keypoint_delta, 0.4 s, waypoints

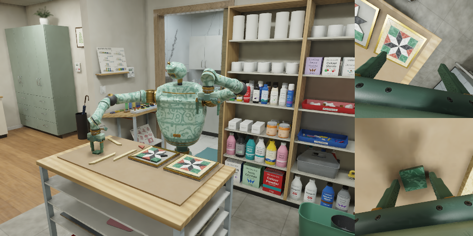R -550 644 1571, 0 100 0, 94 0 -33, 63. L 176 337 1397, 0 100 0, 96 -1 -28, 110. Base. Camera 1555, 0 26 97, 100 0 0

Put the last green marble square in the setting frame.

R500500501523501491479500506 L501500500499501500498500499 B500500500
